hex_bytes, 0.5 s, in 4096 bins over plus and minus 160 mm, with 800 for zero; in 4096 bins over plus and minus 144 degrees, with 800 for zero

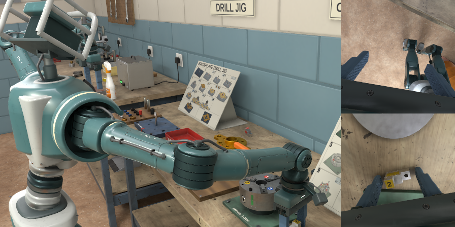R 281 611 833, 1 100 1, -78 2 -62, 64. L -334 316 1448, 0 100 0, 54 0 -84, 110. Base. Camera 628, -2 31 95, 100 7 0

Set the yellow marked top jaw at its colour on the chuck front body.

800800800800800800DB4800800800800800800000800800800
